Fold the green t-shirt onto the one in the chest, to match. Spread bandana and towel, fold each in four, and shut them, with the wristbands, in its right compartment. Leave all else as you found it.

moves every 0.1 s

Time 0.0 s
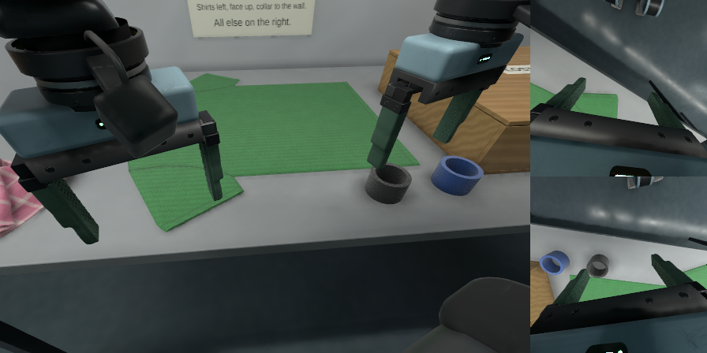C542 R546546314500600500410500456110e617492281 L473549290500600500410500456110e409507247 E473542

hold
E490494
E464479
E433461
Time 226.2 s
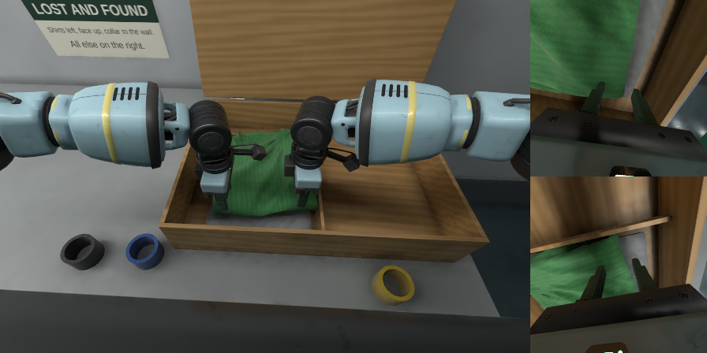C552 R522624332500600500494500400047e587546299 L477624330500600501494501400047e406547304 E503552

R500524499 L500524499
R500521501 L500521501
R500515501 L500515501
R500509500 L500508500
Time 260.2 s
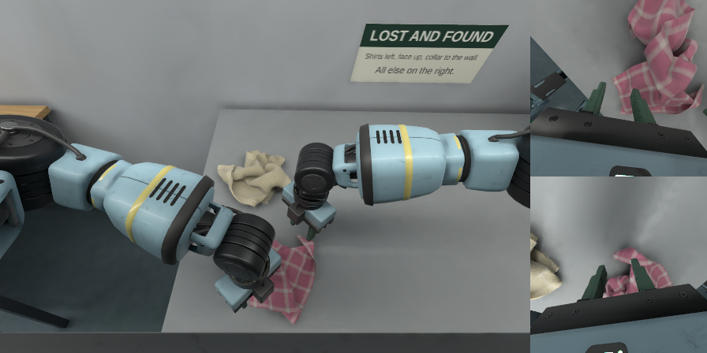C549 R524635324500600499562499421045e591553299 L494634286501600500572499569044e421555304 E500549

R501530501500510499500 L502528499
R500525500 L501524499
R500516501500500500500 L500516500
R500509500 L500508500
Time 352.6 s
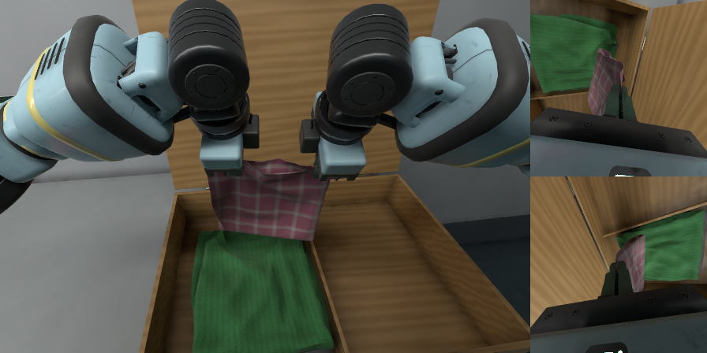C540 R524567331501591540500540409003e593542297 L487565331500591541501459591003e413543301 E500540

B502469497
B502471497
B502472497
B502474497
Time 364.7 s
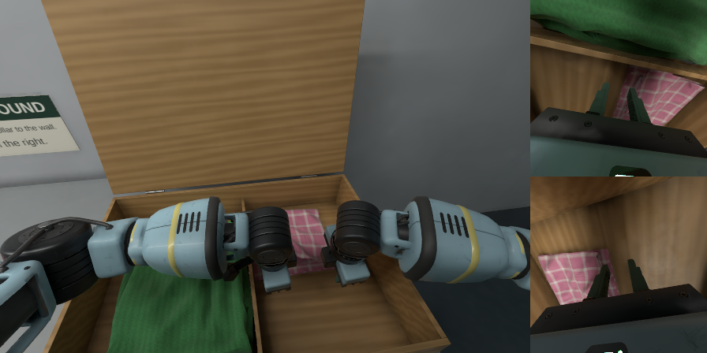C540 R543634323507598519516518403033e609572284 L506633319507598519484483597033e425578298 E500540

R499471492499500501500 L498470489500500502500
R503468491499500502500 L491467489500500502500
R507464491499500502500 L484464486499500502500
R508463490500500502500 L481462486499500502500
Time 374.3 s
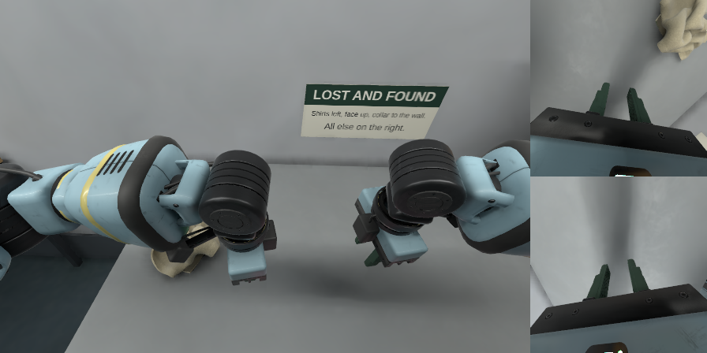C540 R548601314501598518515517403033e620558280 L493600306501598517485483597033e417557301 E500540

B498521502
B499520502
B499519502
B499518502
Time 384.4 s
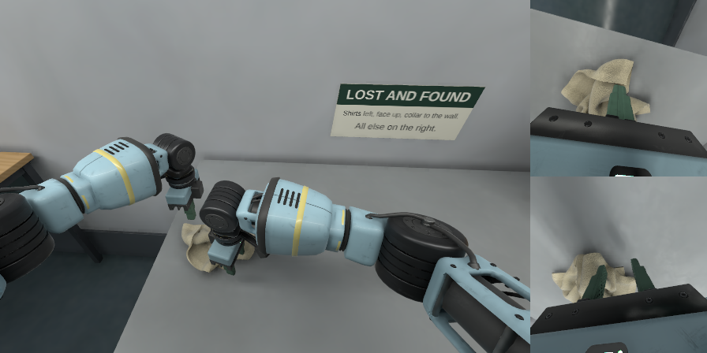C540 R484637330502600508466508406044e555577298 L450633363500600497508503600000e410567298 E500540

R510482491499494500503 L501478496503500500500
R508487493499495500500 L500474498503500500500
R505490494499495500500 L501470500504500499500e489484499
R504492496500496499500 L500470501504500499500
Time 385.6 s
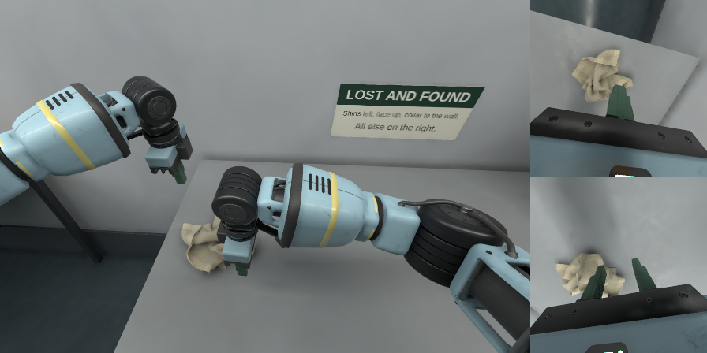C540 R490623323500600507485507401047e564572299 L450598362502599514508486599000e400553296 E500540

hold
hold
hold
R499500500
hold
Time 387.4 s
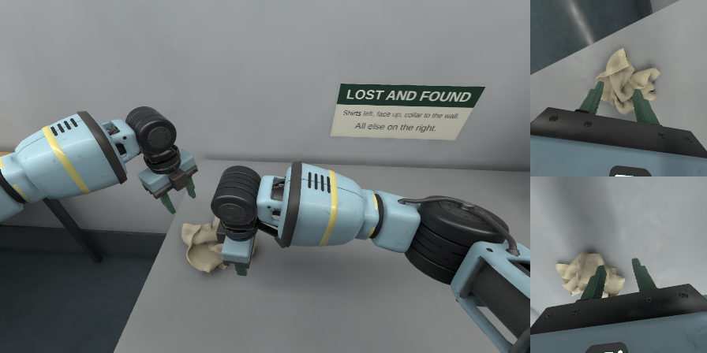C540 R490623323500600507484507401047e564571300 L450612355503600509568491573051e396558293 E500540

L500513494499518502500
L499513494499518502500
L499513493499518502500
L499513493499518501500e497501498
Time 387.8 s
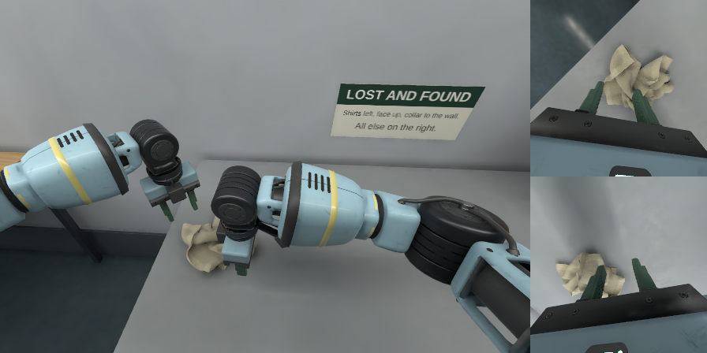C540 R490623323500600507484507401047e564571300 L449618352502600507586495551051e395560292 E500540

L499512493499518501500
L500512494499518502500
L500513494499518502500
L500513493499518501500
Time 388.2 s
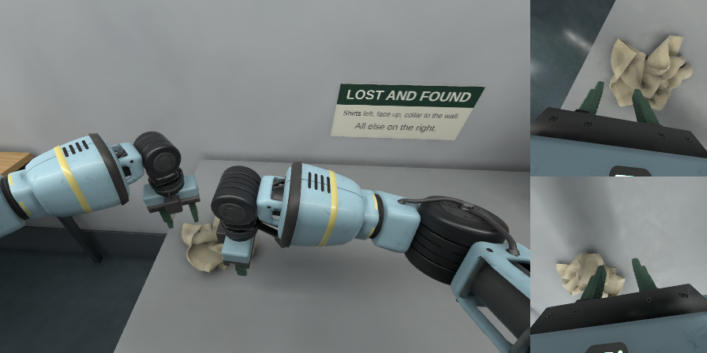C540 R490623323500600507484507401047e564571300 L449623350501600505597497526051e394561292 E500540

L499513493499517501500
L499513493499517502500
L499513494499517502500
L500516496499511501500
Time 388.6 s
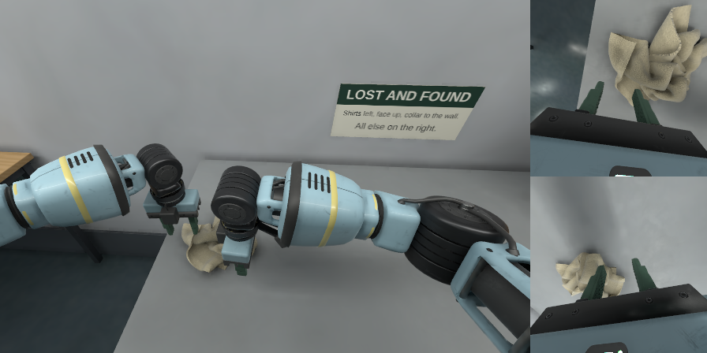C540 R490623323500600507484507401047e564571300 L449628347500600503600500503051e394563291 E500540

L500520498
L500521499499500500500
L500520499498500500500
L499521499
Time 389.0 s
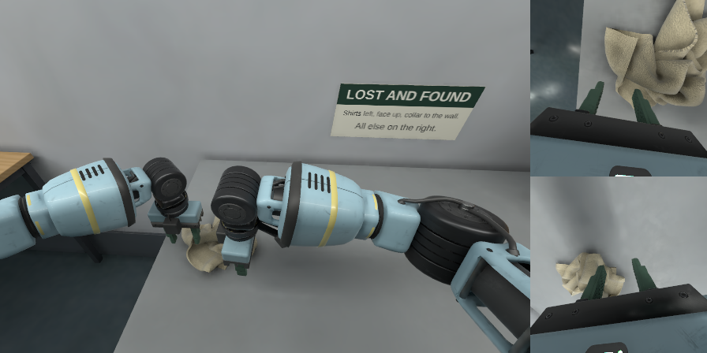C540 R490623323500600507484507401047e564571300 L449637346500600502600500496051e396568291 E500540

L500520499499499500500
L500516499
L500512500500500500500e503502501
L499510500
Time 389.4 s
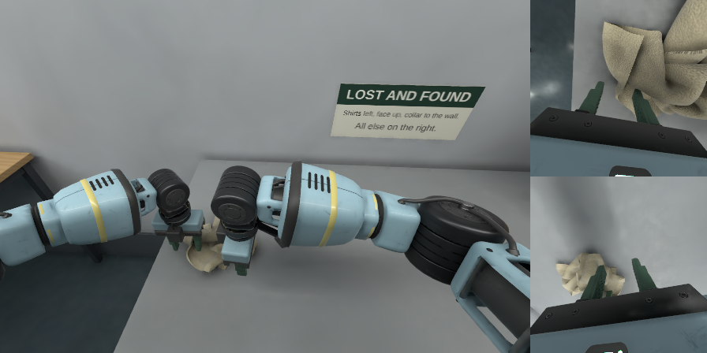C540 R490623323500600507484507401047e564571300 L449645345500600500600500497051e397571291 E500540

L500509500
L500506500
hold
L500500500
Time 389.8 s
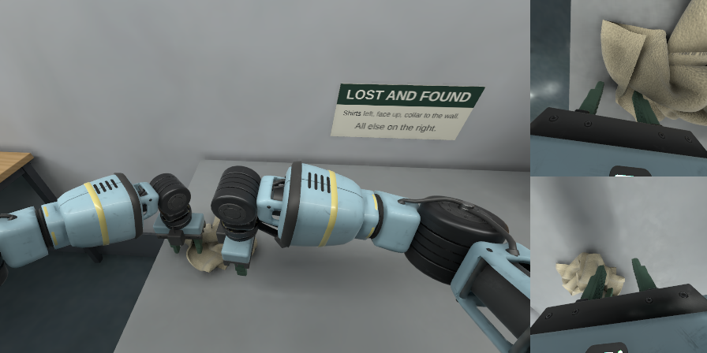C540 R490623323500600507484507401047e564571300 L449648346500600500600500496051e398572291 E500540

L500500500500500500490
hold
hold
hold
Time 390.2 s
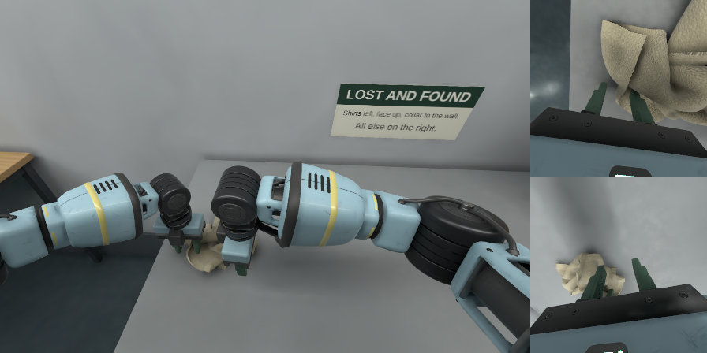C540 R490623323500600507484507401047e564571300 L449648346500600500600500496041e398572291 E500540

L500500500500500500490
hold
L500500500500500500489
hold
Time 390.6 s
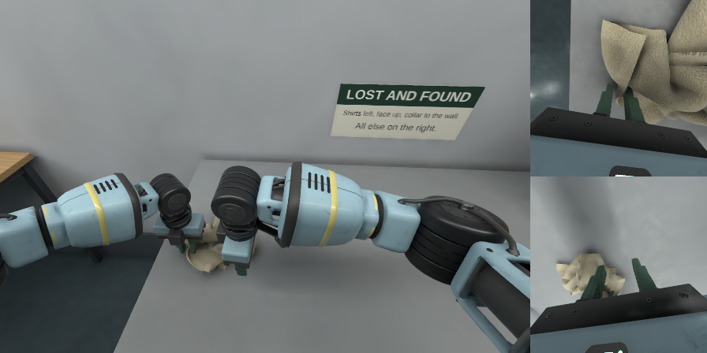C540 R490623323500600507484507401047e564571300 L449648346500600500600500496020e398572291 E500540

L500500500500500500490
hold
L500500500500500500495
L500500500500500500495
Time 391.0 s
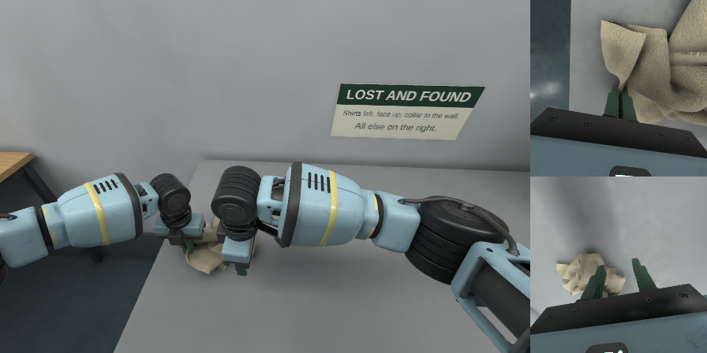C540 R490623323500600507484507401047e564571300 L449648346500600500600500496003e398572291 E500540

hold
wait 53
L499491500500498500500
L499481501500497500500
L499477502500497500500
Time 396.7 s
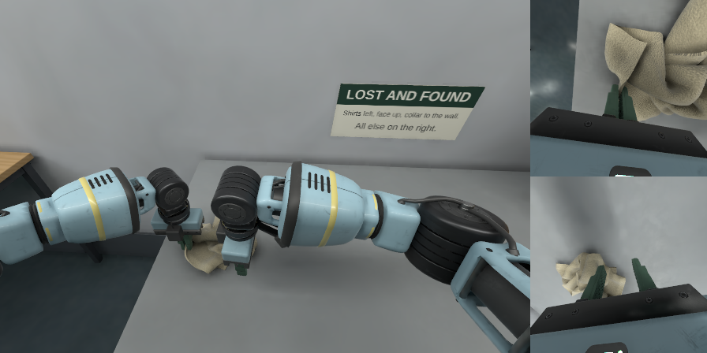C540 R490623323500600507484507401047e564571300 L448642346500600500600500499003e397570291 E500540

L499478501500496500500
L499478502500492500500
L500478503501488500500
L500477503501486500500
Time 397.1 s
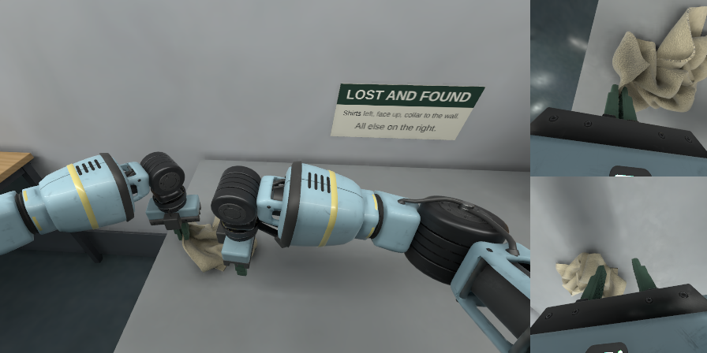C540 R490623323500600507484507401047e564571300 L448634347500600501599500510003e395566291 E500540

L499477503501485500500
L499477503501485499500
L500477503501486499500
L500478502501486500500e498488501
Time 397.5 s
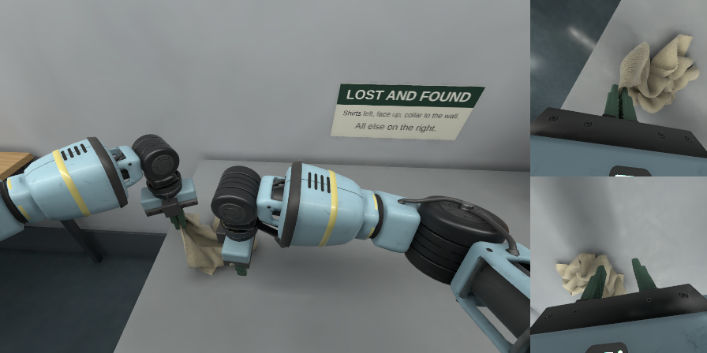C540 R490623323500600507484507401047e564571300 L448623348500600503594499535003e394562291 E500540

L500479503501487500500e499488502
L500487502500492500500
hold
hold
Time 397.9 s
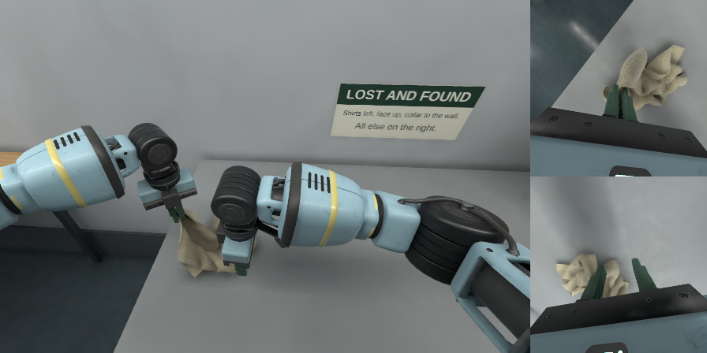C540 R490623323500600507484507401047e564571300 L448618349500600503590499544003e393559291 E500540

hold
hold
hold
hold
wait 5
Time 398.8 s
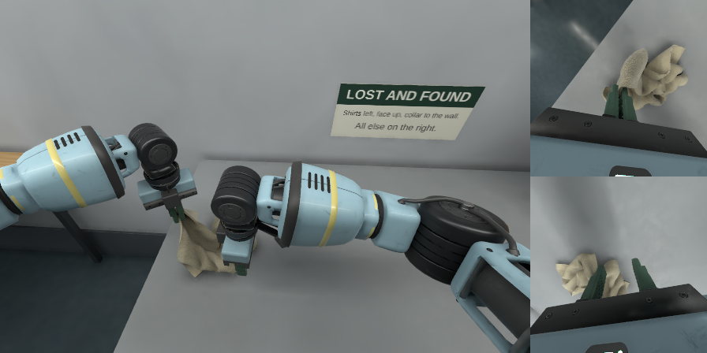C540 R490623323500600507484507401047e564571300 L448618349500600503590499544003e393559292 E500540

L499497508502497500500
L498494517503495500500
L498492521503494499500
L498493520503494499500
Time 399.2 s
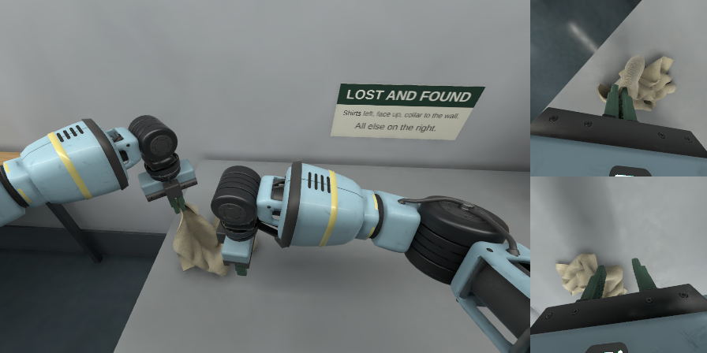C540 R490623323500600507484507401047e564571300 L447615356500600507587496550003e396558293 E500540

L499493520504494499500
L499492520504494499500
L498492520504494500500
L498493519504495500500
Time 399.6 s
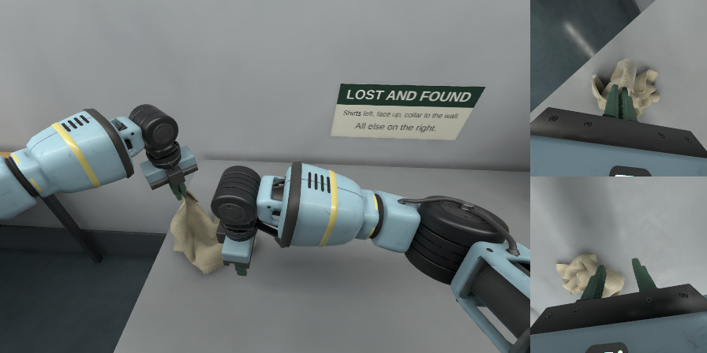C540 R490623323500600507484507401047e564571300 L447612364500599512582493557003e399557295 E500540

L499496512
hold
hold
hold
hold
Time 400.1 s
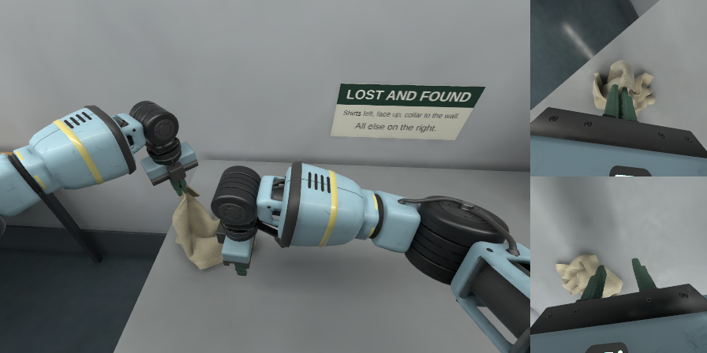C540 R490623323500600507484507401047e564571300 L447611366500599514581492558003e401557296 E500540

hold
R512494496501499501514 L503488496502495499500
R524489492503498502500 L506476493504490497500
R529486490504498502500 L507470492506489497500e488486495
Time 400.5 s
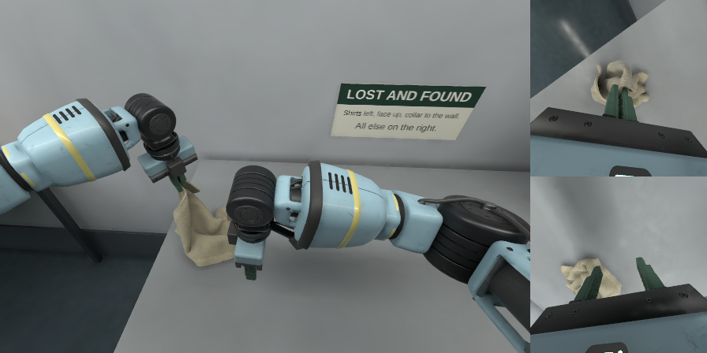C540 R496620321498599510486510401061e570571299 L448605364502598518575487565003e399555295 E500540

R528487490503499502500 L507471491506489497500
R528486491502499502500 L507472492505489497500
R528487491502499502500 L506473492505489497500
R528487491503499502500 L506472492505489497500
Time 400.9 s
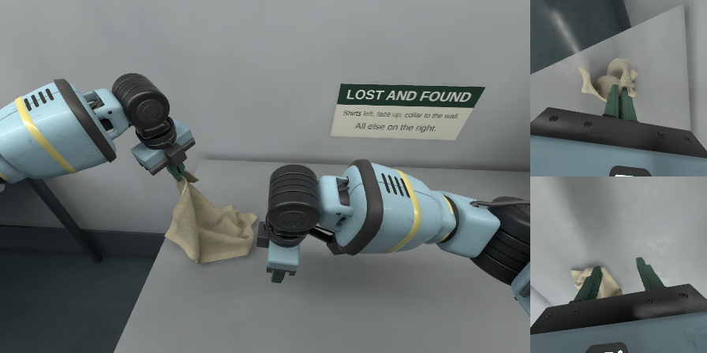C540 R509614316494599515487514402061e585569297 L451593361502596527563478575003e394550293 E500540

R528487490503498502500 L506471492505489496500
R528487490503498502500 L507471492505489496500
R527487491503499502500 L507472492505489497500
R524488493503499503500 L510471492506489496500
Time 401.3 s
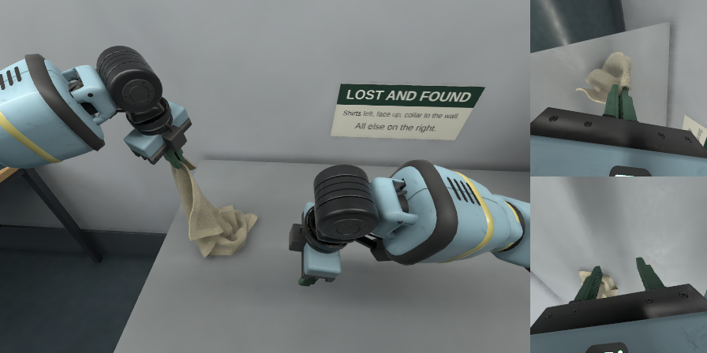C540 R521608312490598520489518402061e599567292 L454580357502594535548469582003e392546292 E500540

R520490494504498504500 L513471492508490495500e499487499
R518491495505498505500 L515470492508491495500e500486499
R519491495505498505500 L515470491508491495500
R519491495504498505500 L515470491508491495500
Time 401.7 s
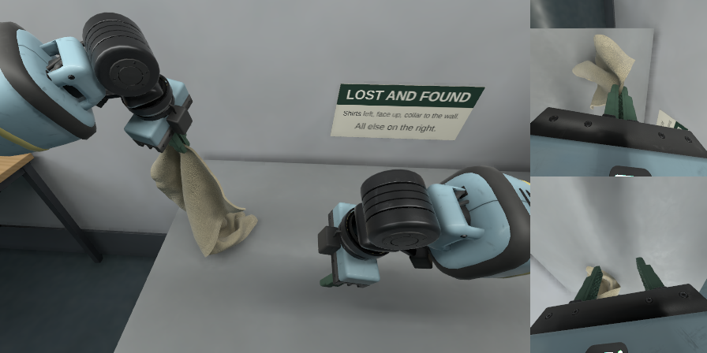C540 R529604310482595526490525404061e612566285 L460567353504588546533455583003e393541292 E500540

R519492495504499505500 L515470492508491495500
R518491495504499505500 L515470492508491495500
R518491495505498505500 L515470492508490495500
R518491495505498505500 L515470492508490494500
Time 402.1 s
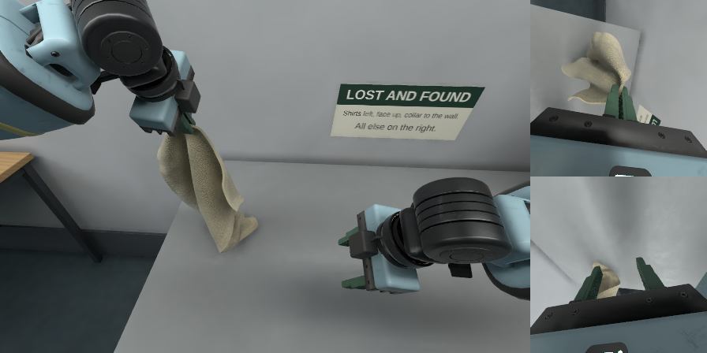C540 R536600308476592532490530405061e623564274 L466555350503583556519444581003e396535293 E500540

R518491495504498505500 L515469492508491494500
R518491495504498505500 L514469492508491495500
R517492495504498505500 L514472492507492496500e512482502
R511494497503499503500 L508483495505495497500
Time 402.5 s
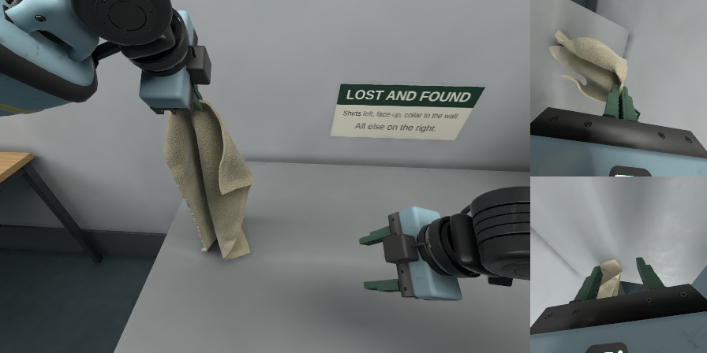C540 R545596306467587537490536407061e633561261 L473541346501575566503434575003e401529294 E500540

L503494498502498499500
hold
hold
hold
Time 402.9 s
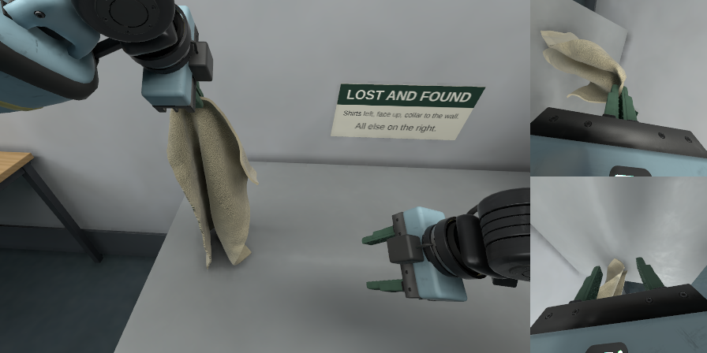C540 R545596305467587538490537407061e634560259 L473541346501574567502433574003e402528294 E500540

R501500500
hold
B500499500
B499496500
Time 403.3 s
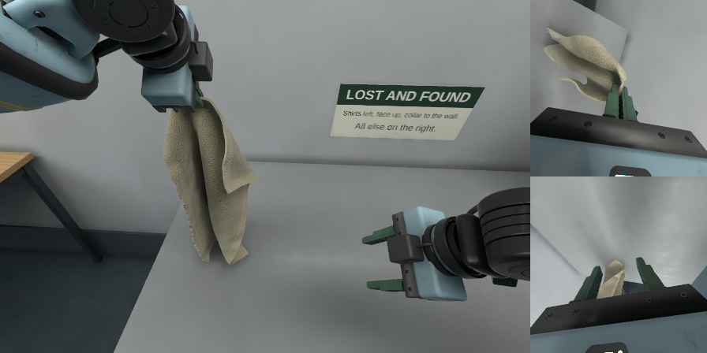C540 R545596306467587538490537407061e635560259 L473541346501574567502433574003e402528294 E500540

L500500500 B499492499
B498489499
B498486499
B498483498
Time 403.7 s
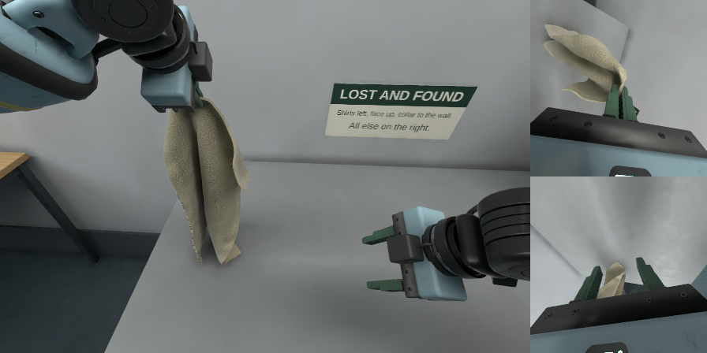C540 R545596306467587538490537407061e634560260 L473541346501574567502433574003e400528294 E500540

B497480498
B496478498
B496475497
B496473497
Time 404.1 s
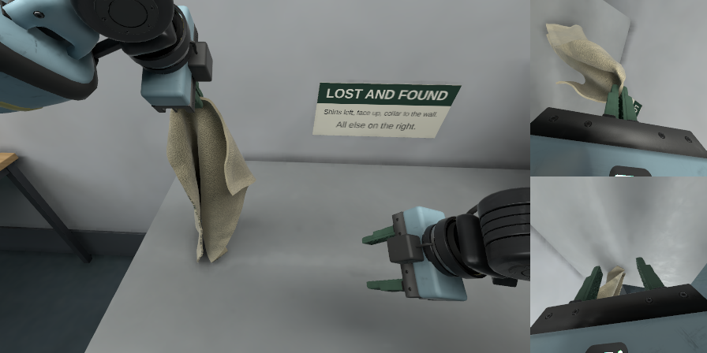C540 R545596306467587538490537407061e635560259 L473541346501574567502433574003e402528294 E500540

B496471497
B495468497
B495466497
B495465497
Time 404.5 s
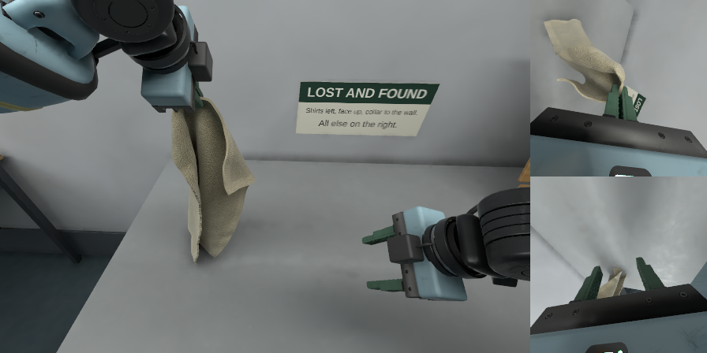C540 R545596306467587538490537407061e635560259 L473541346501574567502433574003e402528294 E500540

B494464496
B494463496
B494462496
B494461496
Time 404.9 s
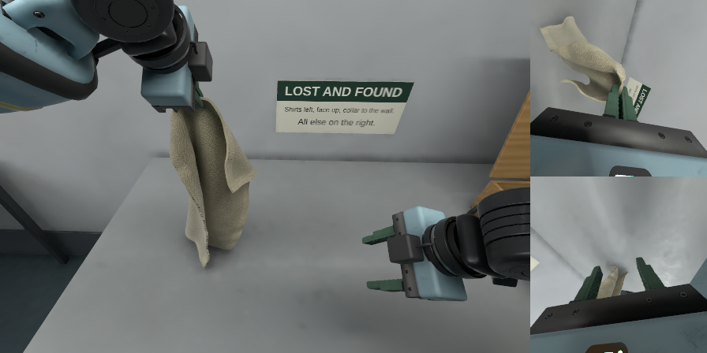C540 R545596306467587538490537407061e632560260 L473541346501574567502433574003e399528294 E500540

B494461496
B494461497
B494462497
B494462496
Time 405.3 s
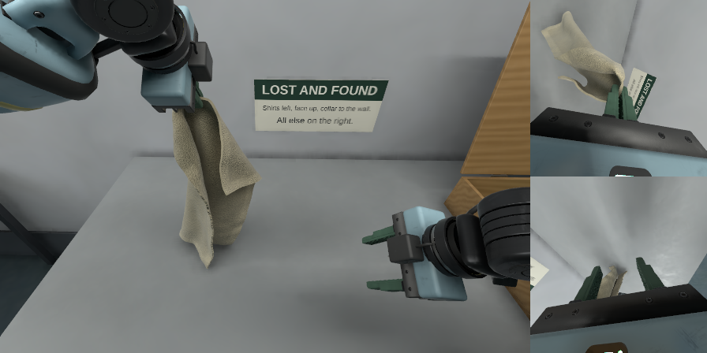C540 R545596306467587538490537407061e632560260 L473541346501574567502433574003e399528294 E500540

B495463496
B495464496
B495465497
B495467497
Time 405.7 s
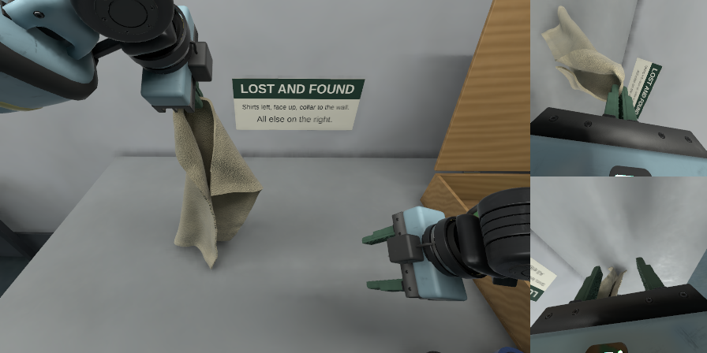C540 R545596306467587538490537407061e634560259 L473541346501574567502433574003e401528294 E500540

B495469497
B495471497
B495473497
B496475497
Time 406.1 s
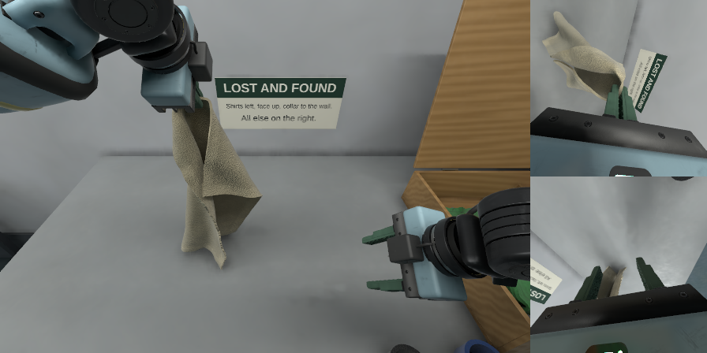C540 R545596306467587538490537407061e633560260 L473541346501574567502433574003e400528294 E500540

B497477498
B497480498
B498484498
B498487499
